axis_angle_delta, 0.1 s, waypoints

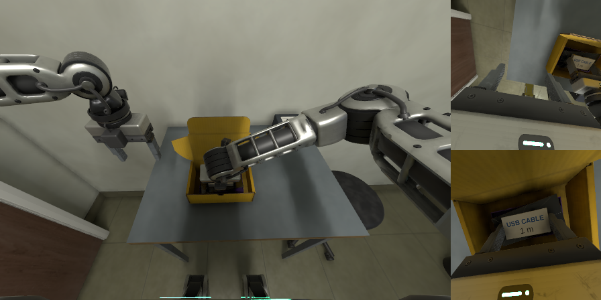R 397 16 850, 37 1 -93, 3 -100 0, 87. L 380 230 999, -1 0 -100, 3 -100 0, 83. Base. Head 0 48. Camera 119 0 1311, 67 0 -74, 0 -100 0

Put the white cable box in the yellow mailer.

right position: 0.0 0.0 -0.7; rotation: 0.50 -0.56 0.66 0.1; gripper: 9.6
left position: 0.0 0.1 0.0
base: 0.0 0.0 0.0
head: -0.2 -0.3
